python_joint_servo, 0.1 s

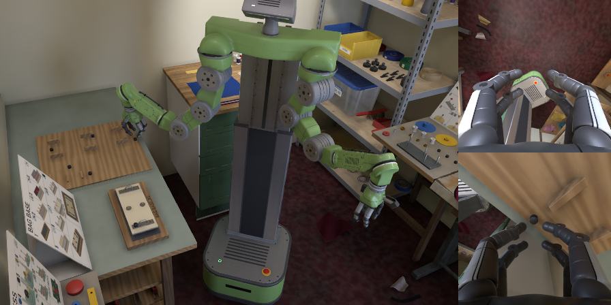R joints 100 13 16 86 109 148 108, -39 -633 867, -18 0 -98, -4 -100 0, 25, tips 18 -20 147, 18 21 147, -18 20 147, -18 -20 147. L joints 48 -27 80 64 111 159 -150, 325 471 945, 0 0 -100, 85 -52 0, 40, tips 18 28 147, 18 -28 146, -18 -28 146, -18 28 146. Torso joints 727. Base. Camera 1499 196 2031, -78 -17 -60, -25 97 4
right.servo_j([1.741, 0.221, 0.285, 1.495, 1.902, 2.581, 1.886])
right.gripper.move(0.025)
right.move_thumb(0.018, -0.020, 0.147)
right.move_index(0.018, 0.021, 0.147)
right.move_middle(-0.018, 0.020, 0.147)
right.move_ring(-0.018, -0.020, 0.147)
left.servo_j([0.844, -0.477, 1.394, 1.124, 1.929, 2.776, -2.610])
left.gripper.move(0.040)
left.move_thumb(0.018, 0.028, 0.147)
left.move_index(0.018, -0.028, 0.146)
left.move_middle(-0.018, -0.028, 0.146)
left.move_ring(-0.018, 0.028, 0.146)
torso.move(0.727)
base.move(0.000, 0.000, 0.000)

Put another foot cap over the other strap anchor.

right.servo_j([1.742, 0.230, 0.235, 1.501, 1.967, 2.502, 1.955])
right.move_index(0.018, 0.020, 0.147)
